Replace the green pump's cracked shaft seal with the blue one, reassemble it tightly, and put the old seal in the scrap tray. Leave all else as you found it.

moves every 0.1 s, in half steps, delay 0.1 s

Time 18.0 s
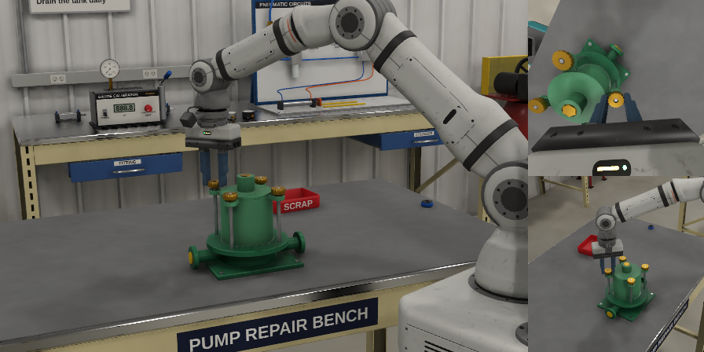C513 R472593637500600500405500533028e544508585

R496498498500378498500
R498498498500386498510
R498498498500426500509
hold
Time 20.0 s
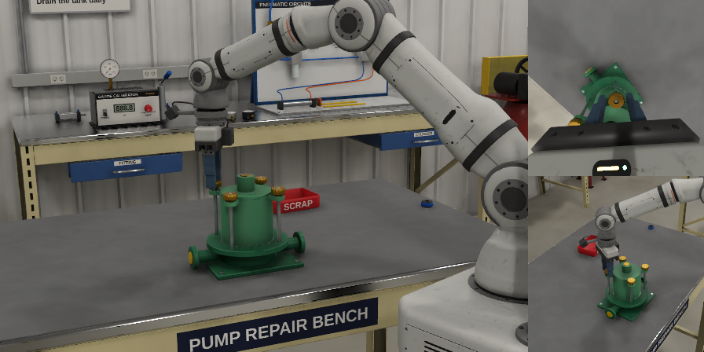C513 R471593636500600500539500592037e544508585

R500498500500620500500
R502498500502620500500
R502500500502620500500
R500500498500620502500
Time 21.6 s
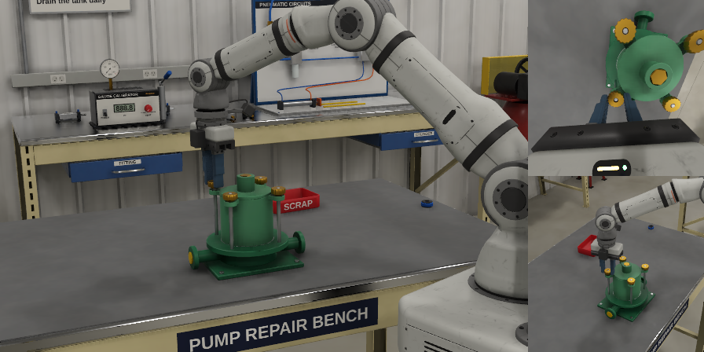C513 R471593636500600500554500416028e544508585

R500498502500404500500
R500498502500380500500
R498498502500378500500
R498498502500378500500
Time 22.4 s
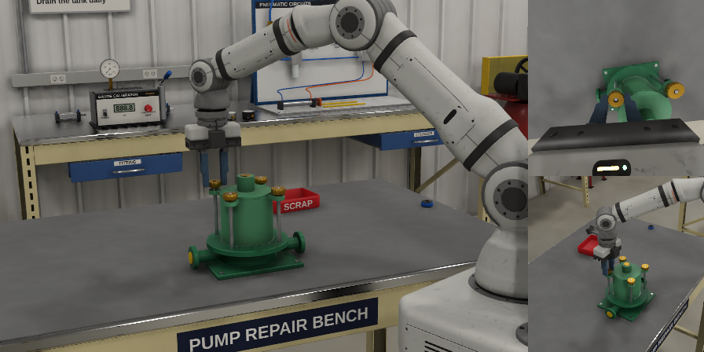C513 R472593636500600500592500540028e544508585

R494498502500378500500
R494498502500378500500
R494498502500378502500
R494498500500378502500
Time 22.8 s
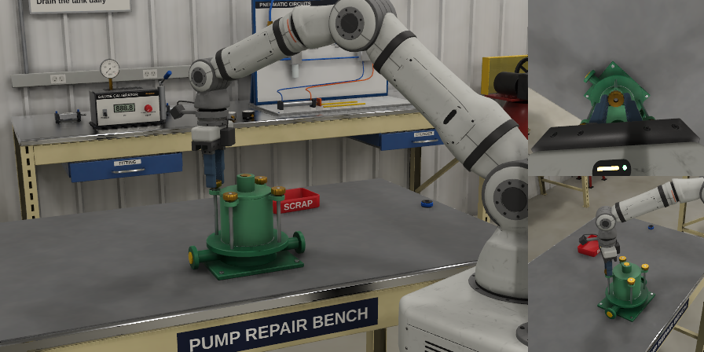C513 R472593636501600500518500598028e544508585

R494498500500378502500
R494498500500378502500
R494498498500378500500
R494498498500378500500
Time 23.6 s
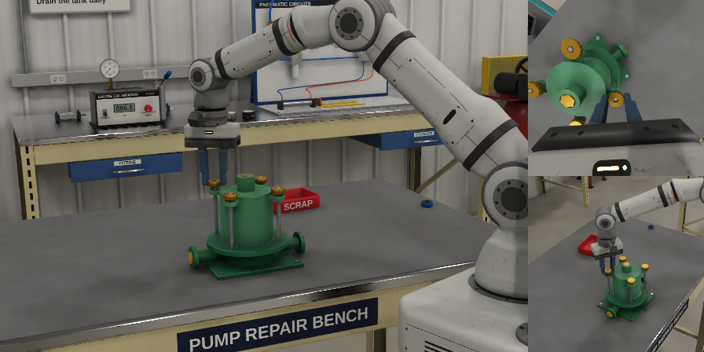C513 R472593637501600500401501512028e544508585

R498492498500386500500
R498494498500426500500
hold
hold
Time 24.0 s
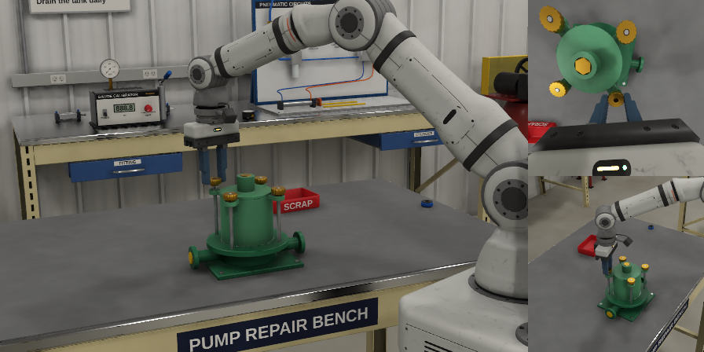C513 R471592637500600500420500440028e544508585

hold
R500476498
R502454500500506500500
R510444510500536500500
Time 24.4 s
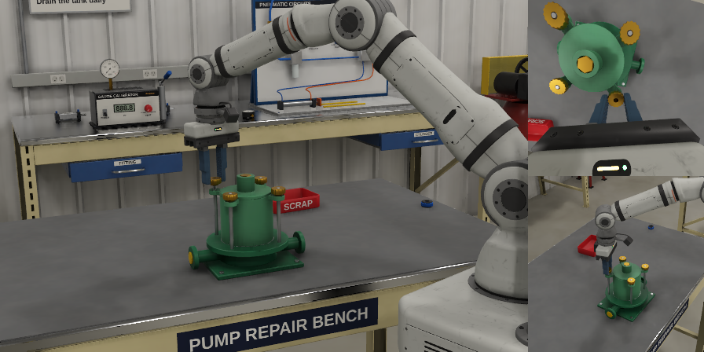C513 R471590637500600500420500440028e544507585

R523452525500570500500
R540474548500594500500
R555498566500604500500
R561516570500608500500
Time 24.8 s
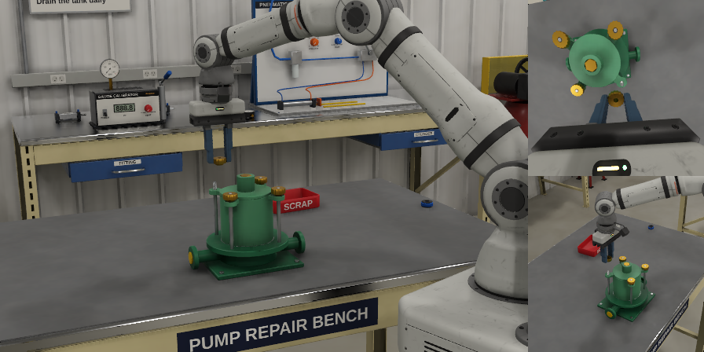C513 R475581642500600500402500479028e548505586

R559526568500608500500
R555536562502608500500
R550546558502608500500
R546558554500608500500
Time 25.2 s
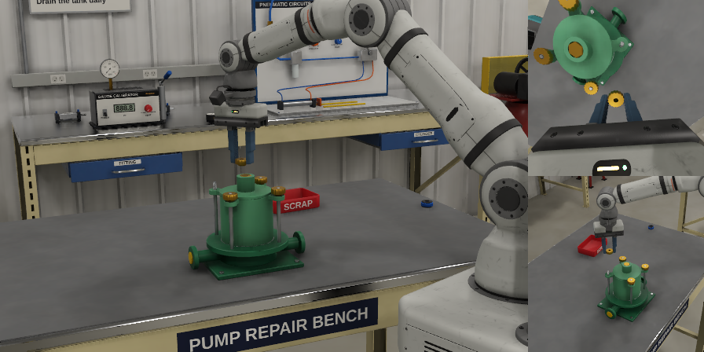C513 R487586656500600500416500555028e552507593

R542566550500608500500
R538574547502608500500
R538580543502608500500
R536584539500610500500
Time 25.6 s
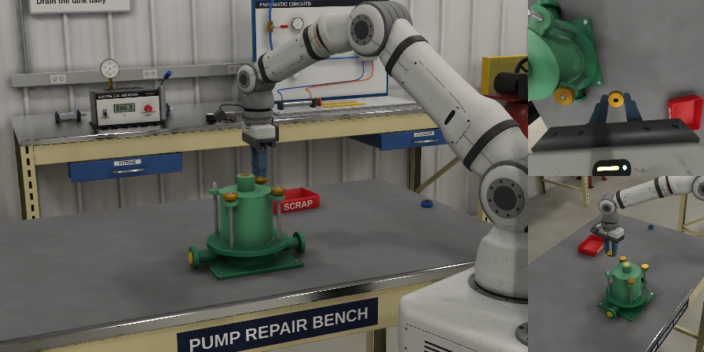C513 R497602669500600500489500599028e554514603

R532586537500608500500
R525586529500604500500
R519582521502594500500
R510570510502568500500
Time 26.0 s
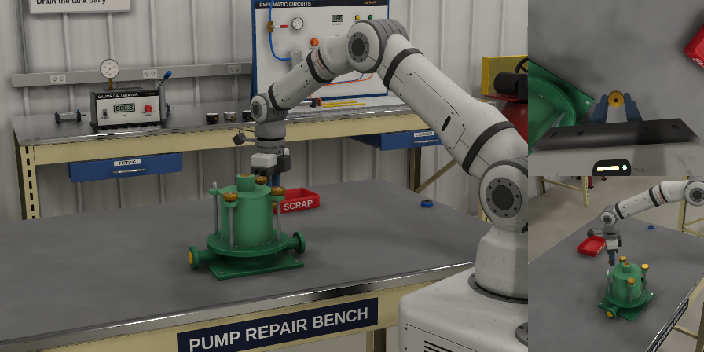C513 R502618675500600500555500584028e554521609

R504556504500540502500
R500540500500518502500
R500526500500506500500
R500510500
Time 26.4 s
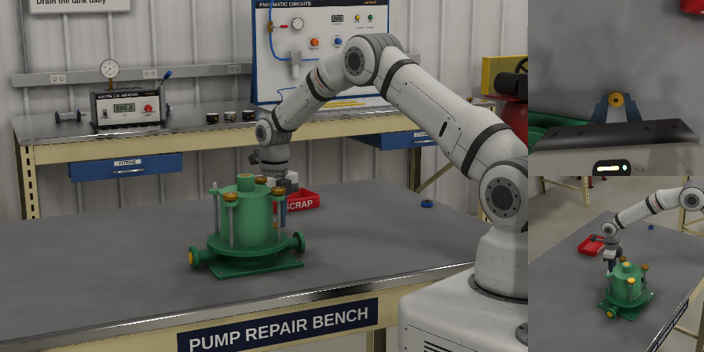C513 R504631677500600500580500560028e552527612

R500502498
hold
R500502498500500500500
R500502498500500500518
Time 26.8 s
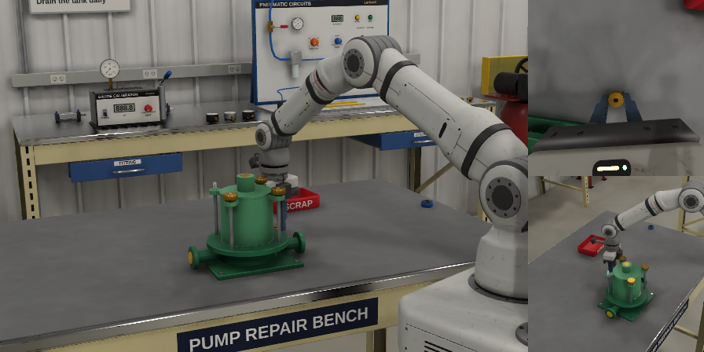C513 R504632677500600500580500560028e552527613

hold
hold
hold
R500494500500502500500
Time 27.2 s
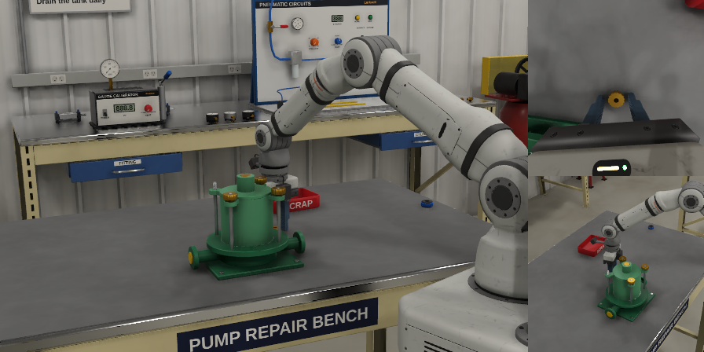C513 R504633677500600500580500560046e552527613

R500476500500508500500
R500450498500520500500
R501422484500550500500
R501404468500580500500
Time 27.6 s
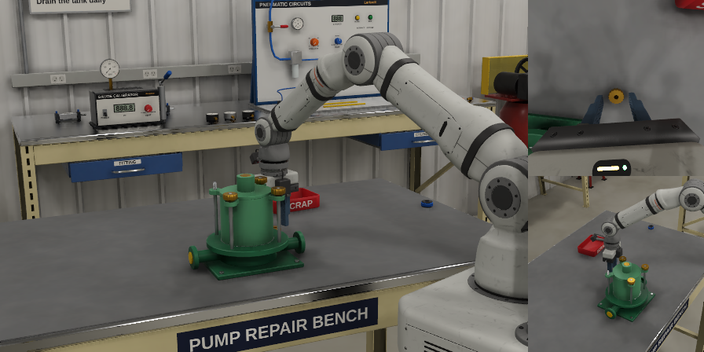C513 R504628677500600500584500554046e553525611

R500396448500598500500
R499396434500606500500
R499398426500610500500
R501402420500610500500
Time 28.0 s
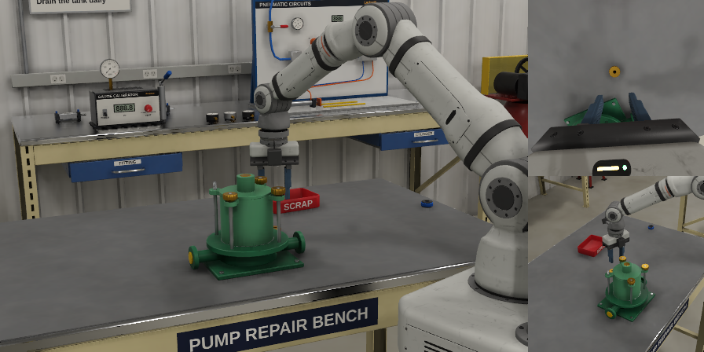C513 R504607667500600500600500491046e557510601

R501414414500608500500
R500428408498608500500
R500444400498610500500
R500458394500610500500
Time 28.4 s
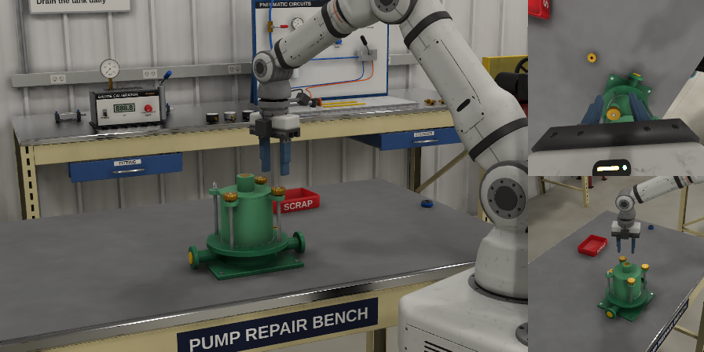C513 R504589649500600500564500423046e563495586

R500476388500610500500
R500496392500604500500
R499526424498584500500
R498548462498560500500
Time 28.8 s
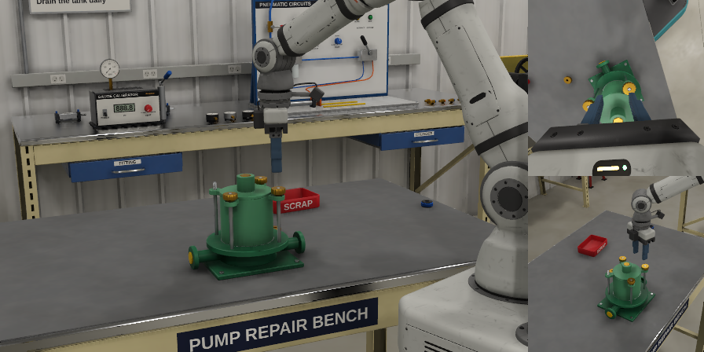C513 R505584626500600501491501400046e569486571

R500550490500532500500
R500540498500512500472
R500522498
hold
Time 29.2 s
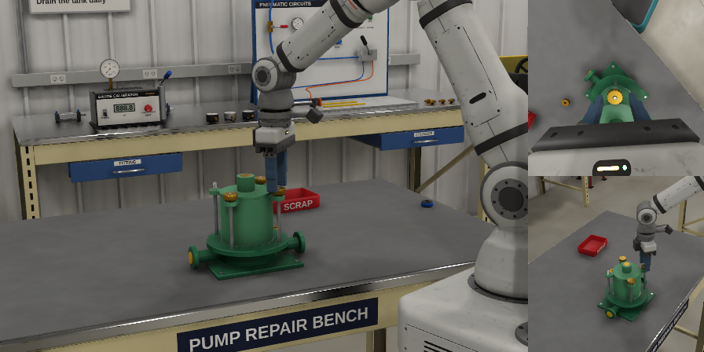C513 R505593621500600500463500407044e567487571

hold
hold
hold
hold
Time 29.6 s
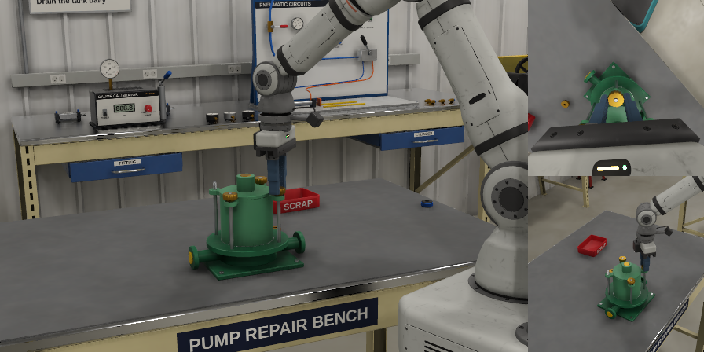C513 R505594622500600500463500407028e567487572

hold
R498500496500450500500
R498500496500402500500
R498500496498380500500
R498498498498378500500
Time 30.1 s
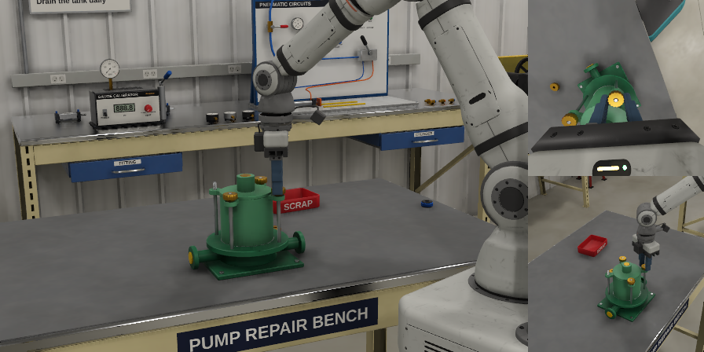C513 R505594621500600500516500401028e567487572

R498498498498378500500
R498498498498378500500
R498498498498378500500
R498498500498378500500
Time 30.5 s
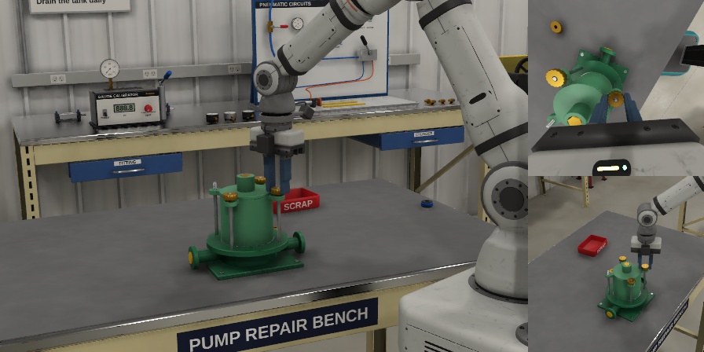C513 R505594621500600500586500449028e567487571

R496498500500378500500
R496498500500378500500
R496498500500376500500
R496498500500376500500
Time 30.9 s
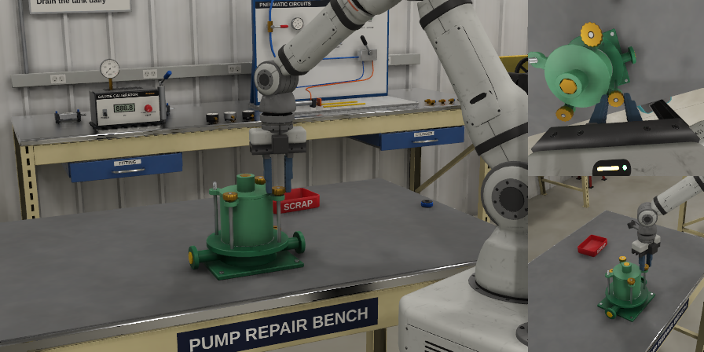C513 R506594621500600500597500523028e567487572

R494498500500378500500
R494498500500378500500
R494498500500378500500
R494498498500378500500
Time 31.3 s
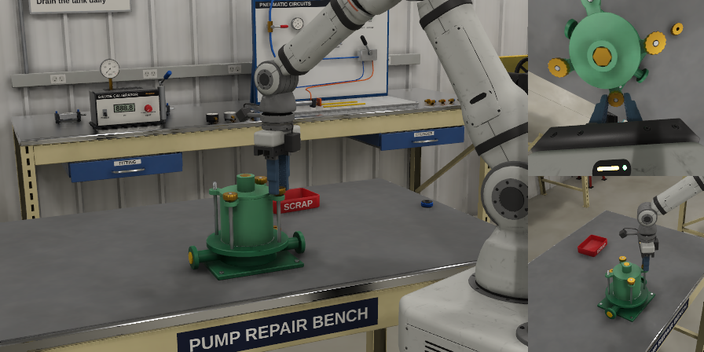C513 R506594621500600500535500594028e567487572

R492498498500378500500
R492498498500378502500
R492498496500378502500
R492498496498378502500
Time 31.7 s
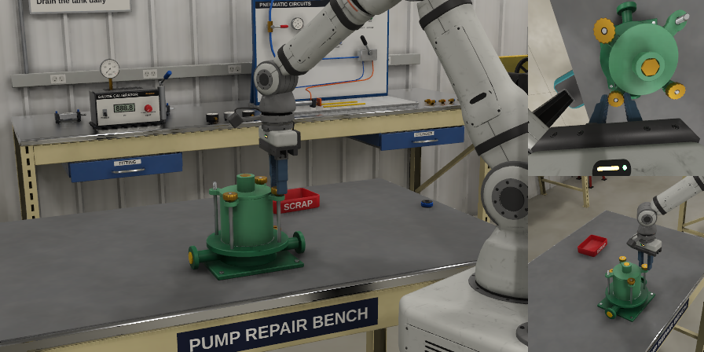C513 R506594622501600500451500587028e567487572

R494498496498376500500
R494498496498376500500
R494498494498378500500
R494498494498378500500
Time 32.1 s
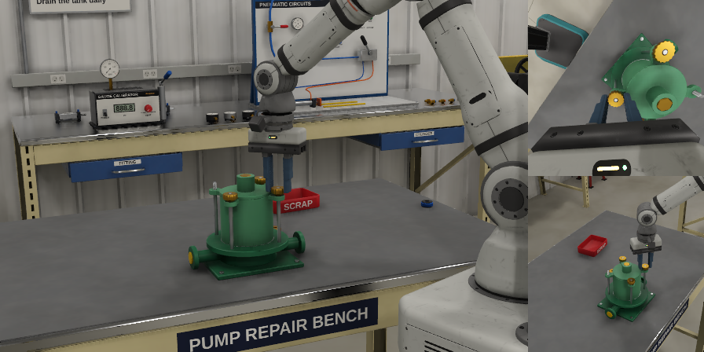C513 R506594622500600500404500528028e567487572

R496498494498378500500
R496498494498386500510
R496498494498426500509
R496500494498470500500
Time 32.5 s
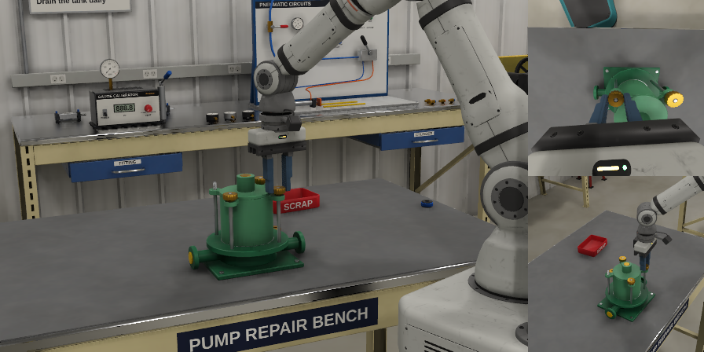C513 R505594622500600500414500449028e567487572

hold
R500498500500506500500
R502498502500548500500
R500498500500592500500
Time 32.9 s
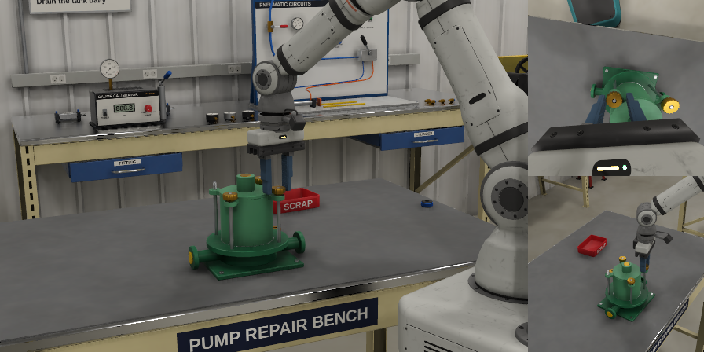C513 R505593621500600500414500449037e567487572

R500500500500616500500
R500500500500620500500
R500500500500620500500
R500498500500620500500
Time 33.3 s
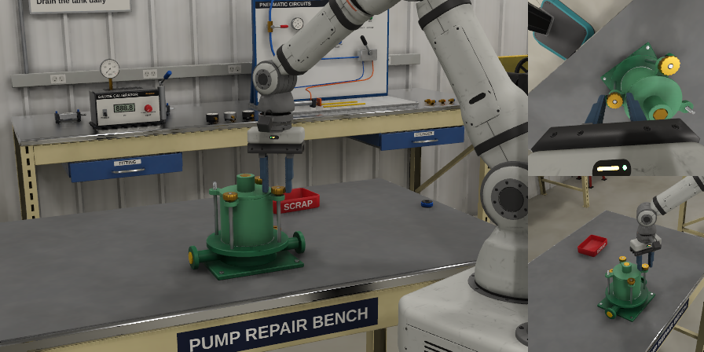C513 R505594621500600500404500528037e567487572

R500500500500620500500
R500500500500620500500
R500500500500620500500
R500498500500620500500
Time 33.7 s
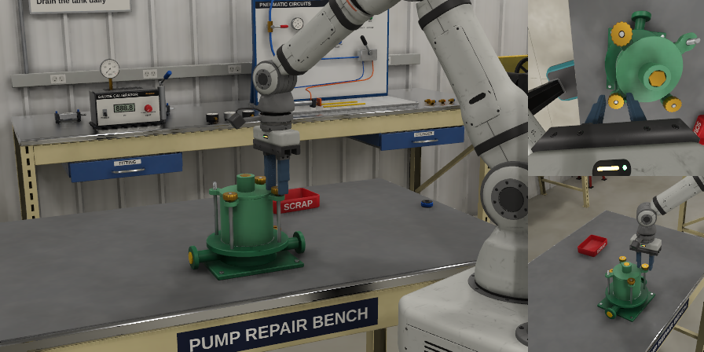C513 R505594621500600500470500596037e567487572

R502498500500620500500
R502500500500620500500
R500500500500618500500
R500500500500618500500
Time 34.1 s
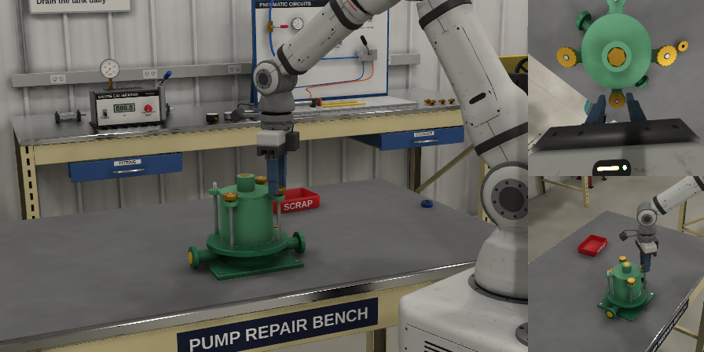C513 R505593621500600500554500584037e567487572

R500500500500620500500
R500500500500620500500
R500500500500620500500
R500500500500620500500
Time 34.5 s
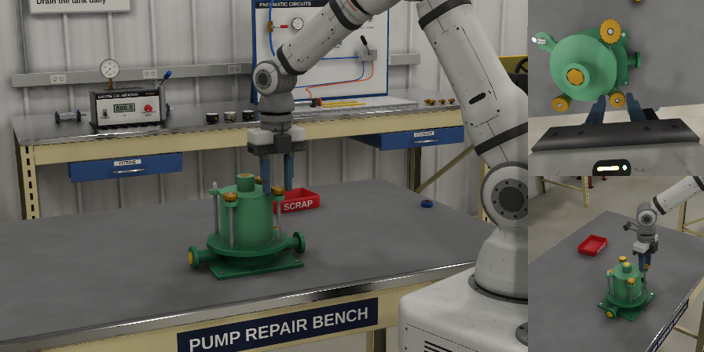C513 R505594621500600500599500513037e567487572

R500500498500620500500
R500498500500620500500
R500498500500620500500
R500500500500612500481
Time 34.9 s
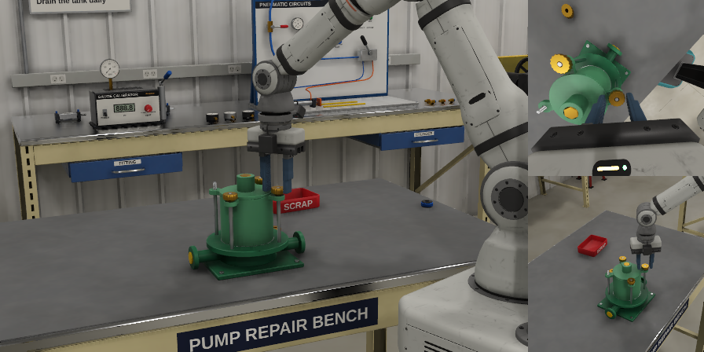C513 R505593621500600500574500433037e567487572

R500500500500572500500
hold
hold
R500500500502500500500
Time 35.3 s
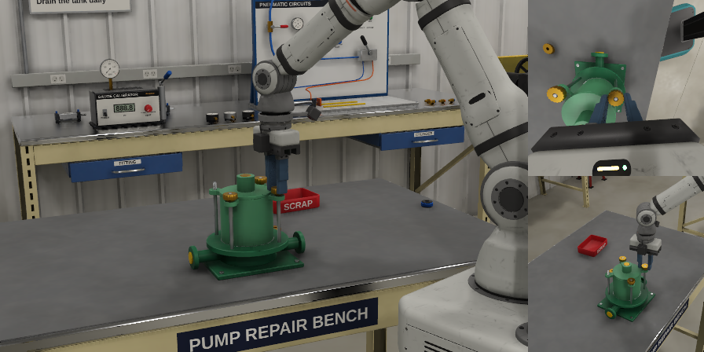C513 R505593621500600499549499413029e567487572

hold
hold
hold
R500500500500452500500
R500500500500402500500
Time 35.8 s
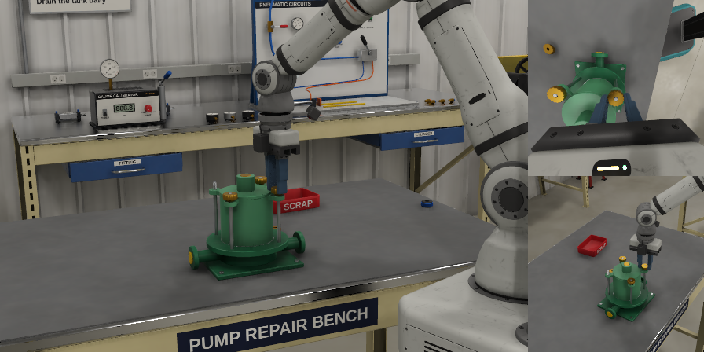C513 R505593621500600500552500414028e567487572

R500500500500380500500
R500500502500380500500
R498500502500380500500
R496500502500380500500
